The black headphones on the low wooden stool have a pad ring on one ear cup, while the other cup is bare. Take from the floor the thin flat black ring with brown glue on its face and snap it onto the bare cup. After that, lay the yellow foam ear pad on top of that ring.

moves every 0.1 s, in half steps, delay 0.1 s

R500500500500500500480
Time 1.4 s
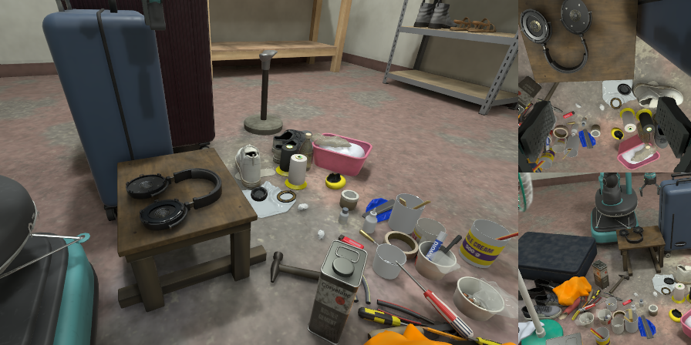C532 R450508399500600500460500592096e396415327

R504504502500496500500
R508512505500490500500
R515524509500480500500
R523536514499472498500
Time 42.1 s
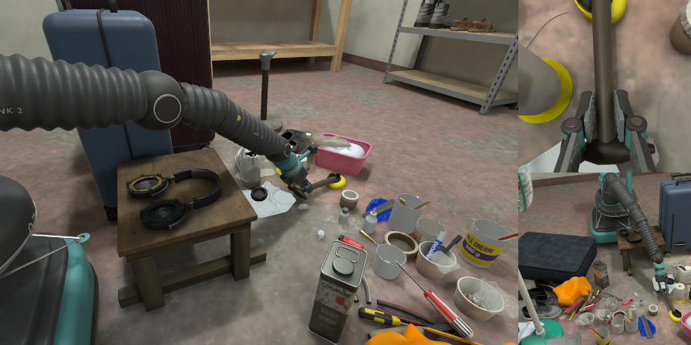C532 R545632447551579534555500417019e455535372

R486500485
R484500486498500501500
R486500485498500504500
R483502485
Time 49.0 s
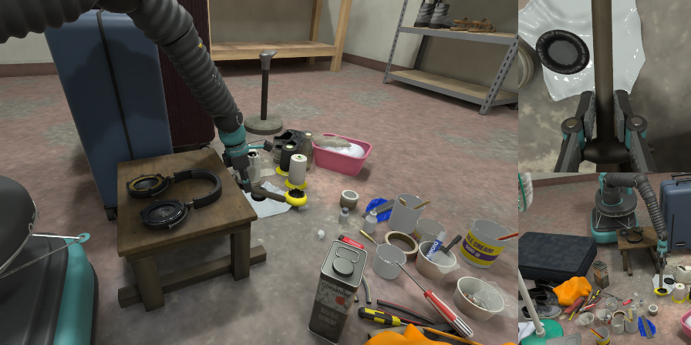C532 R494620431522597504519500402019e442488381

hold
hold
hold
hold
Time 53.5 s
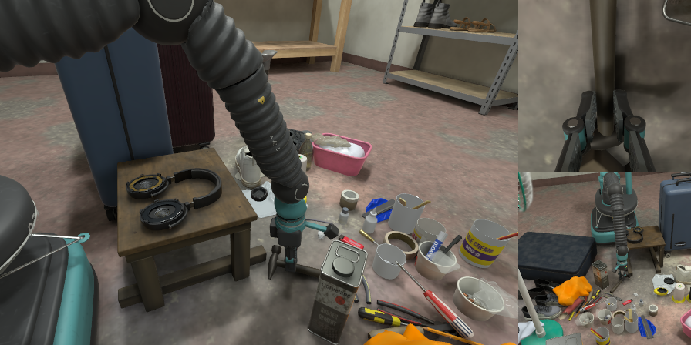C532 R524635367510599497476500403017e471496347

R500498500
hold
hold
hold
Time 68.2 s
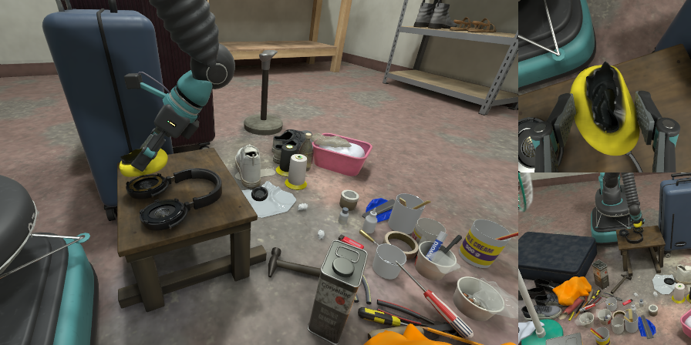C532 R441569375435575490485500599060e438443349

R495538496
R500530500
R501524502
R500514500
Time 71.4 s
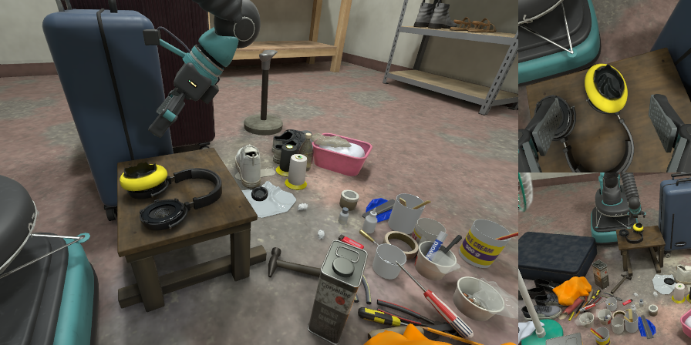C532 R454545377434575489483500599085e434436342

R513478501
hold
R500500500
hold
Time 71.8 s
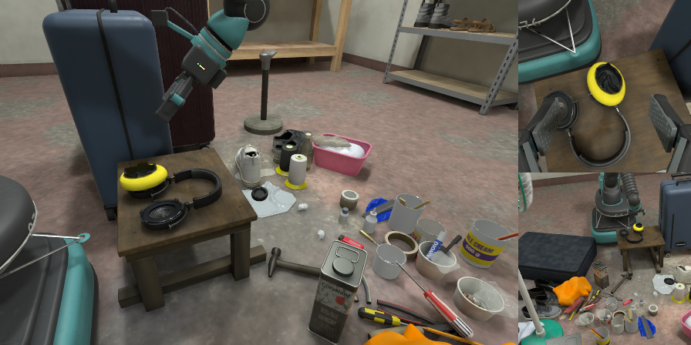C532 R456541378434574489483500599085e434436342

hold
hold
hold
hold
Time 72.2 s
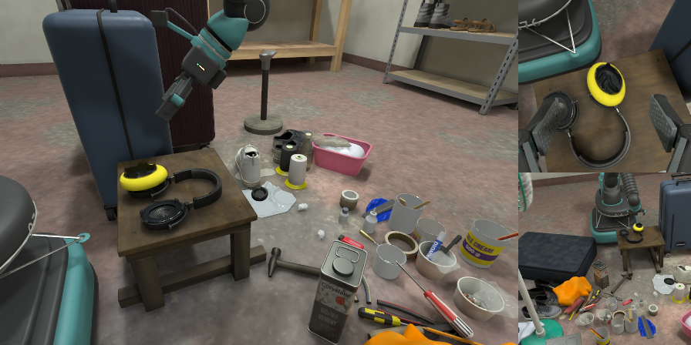C532 R456541378434574489483500599085e434436342

hold
hold
hold
hold
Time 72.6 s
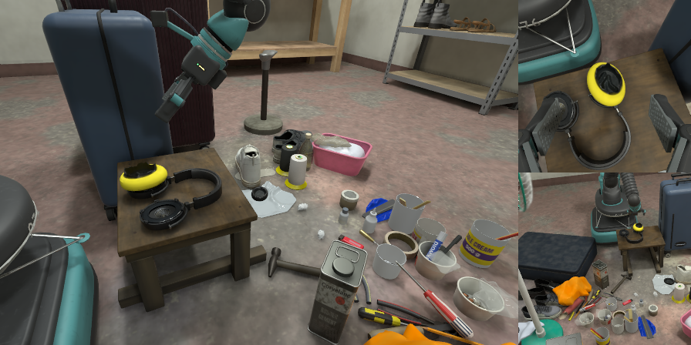C532 R456541378434574489483500599085e434436342

done
